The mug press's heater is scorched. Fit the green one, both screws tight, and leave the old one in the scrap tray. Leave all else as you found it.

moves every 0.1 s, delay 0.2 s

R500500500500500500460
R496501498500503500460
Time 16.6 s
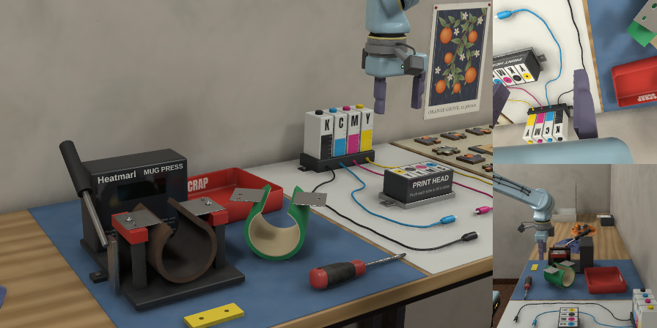C518 R560568530500600501413500450072e599494462

R491502495500507500460
R481503490500514500461
R470505485500523500500
R462507482500529500500
R459508481500531500500
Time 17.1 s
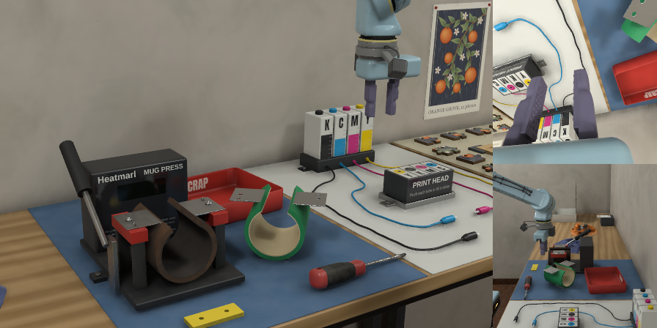C518 R551570526500600501404500471018e597494463

R457508479500533500500
R457508479500534500500
R456508478500534500500
R454508477500535500500
R454508478500536500500
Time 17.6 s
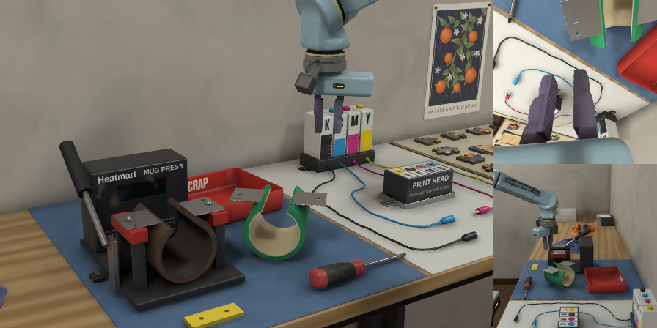C518 R528574514500600501405500532018e587496465

R453509477500538500500
R452509476500538500500
R451509475500538500500
R451509476500538500500
R451509476501539501500
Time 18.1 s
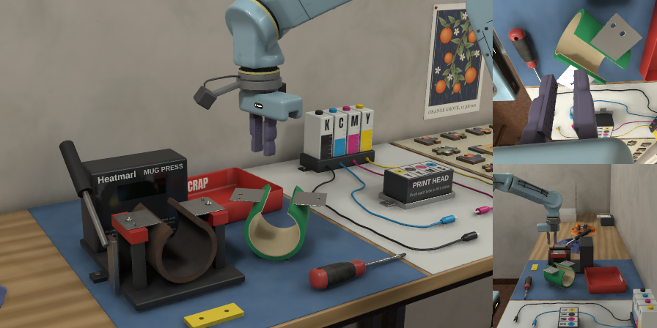C518 R502579501501600500448500585018e570502466

R451509477501538501500
R451509477500538501500
R452510477500538500500
R456510478500538500500
R462511481501536501500
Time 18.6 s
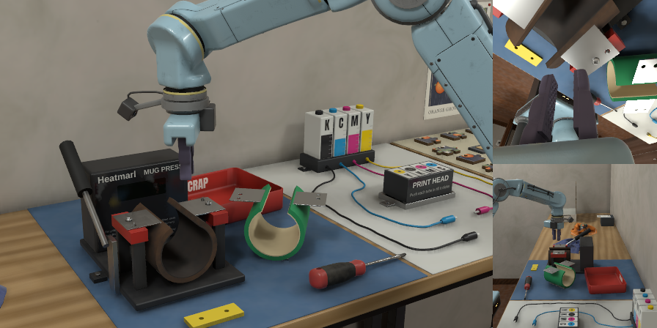C518 R475584487501600500518500598018e548514460

R475510488501528501500
R486509494500520501500e486512489
R492508497500516500500e488510484
R494508497500515500500e487511477
R496508498500513500500e488512475
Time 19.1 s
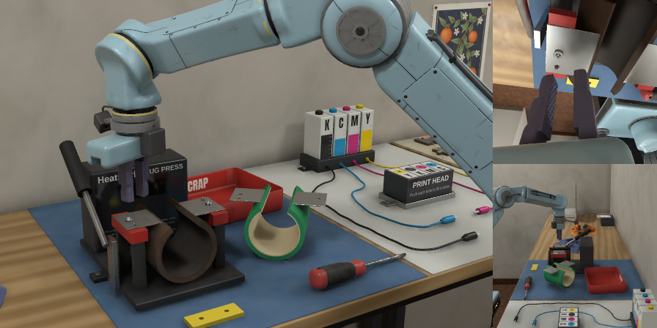C518 R462589481500600500563500578018e537523453

R499506500501509500500e492509480
R500503500501504500500e497504490
Re500501497
hold
hold
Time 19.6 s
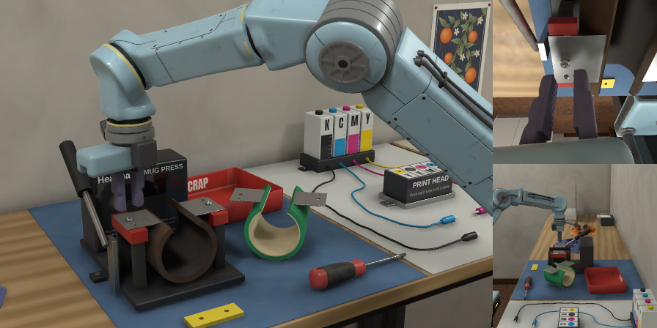C518 R461592480500600500573499568018e533527445

R500504500500500501500
R499509500
R498512500
R498512500e495506496
R499507500e496505494
R499502499500500500482e497504494
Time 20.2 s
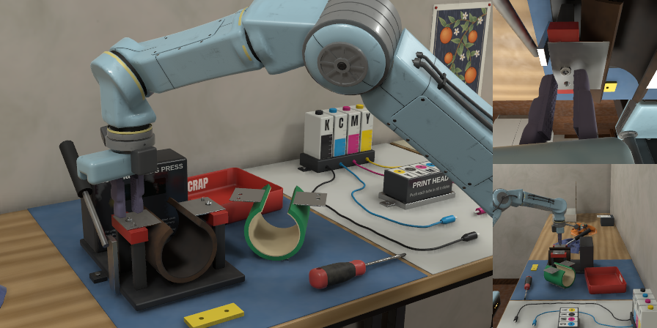C518 R460596480500600500573500568018e531528444

R499500499e497503495
R499500499e498503496
Re499502498
R500500500500498500500
R500500501500488500500e498502496
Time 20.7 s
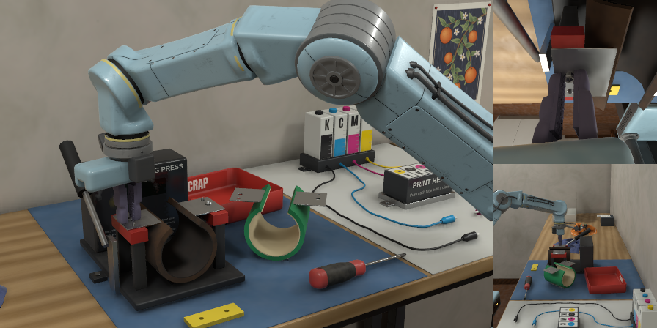C518 R460597480499600500573500568010e530530442

R500500501500476500500e498503496
R499500502500461500500
R499500502500449500500
R498500501500444500500
R498500501500443499500
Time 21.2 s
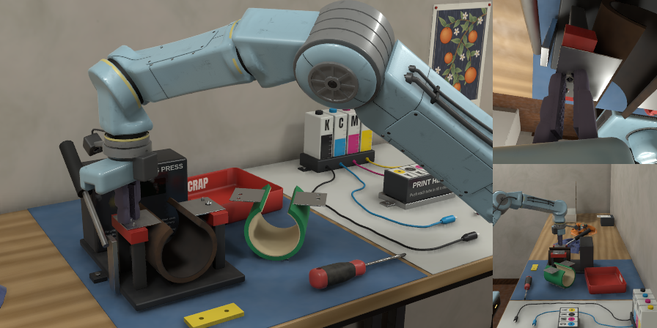C518 R459597480499600500535500593009e531530444

R498500500500443499500
R498501500500444499500
R499501499500443500500
R499501499500444500500
R499501498500442499500
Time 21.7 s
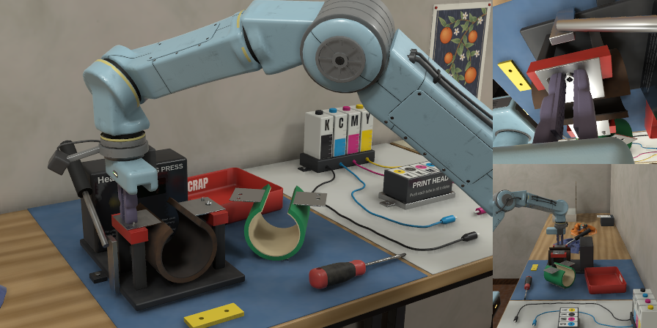C518 R458597480500600500435499576009e533527452

R500501498500443499500
R500501498500444499500
R501501498500443499500
R502501498500444500500
R502501498500445500500
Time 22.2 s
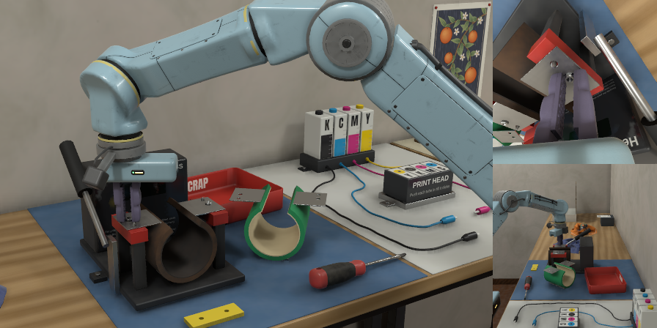C518 R458597479500600501402500478009e534526460

R502501499500446499500
R503502499500446499500
R503502500500446500500
R503502500500446500500
R503502500500445499500
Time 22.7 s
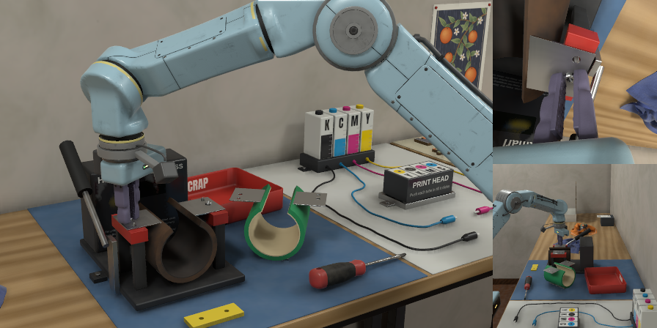C518 R458596478499600501470501405009e537525466

R503502501500447499500
R503502501499447499500
R503502502499447499500
R503502502500447500500
R502502502500449500500
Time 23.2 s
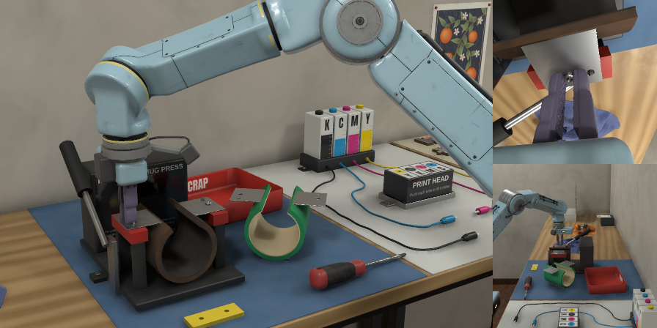C518 R460596478499600501566501425009e539526473

R502502502499449499500
R501502503499449499500
R501502503500449499500
R500502502500449500500
R500503502499449499500
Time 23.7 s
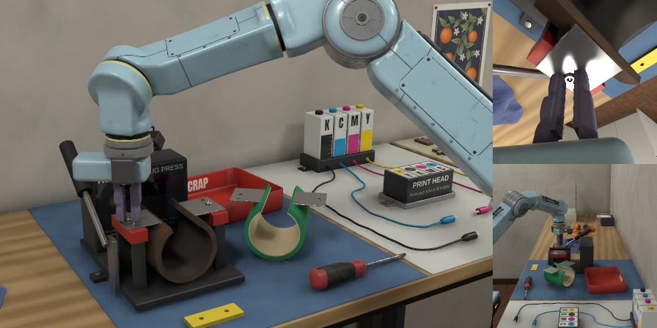C518 R460596479499600500599501513009e540528479

R500503502499456499500
R500503502500466499500
R500503501500480500500
hold
R501503501500499499500
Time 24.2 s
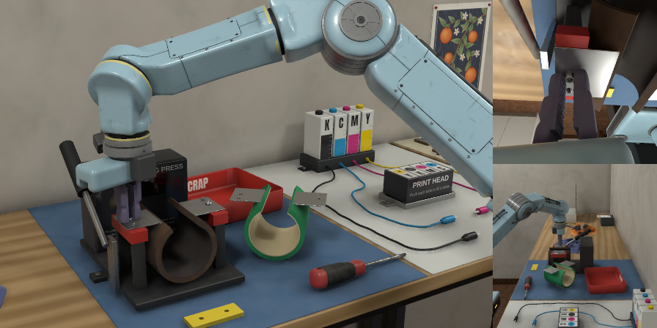C518 R459596480499600500560500580009e540530483

hold
hold
R502501501500501499510
R502499502500503500508
R502497501500513500500e502498502
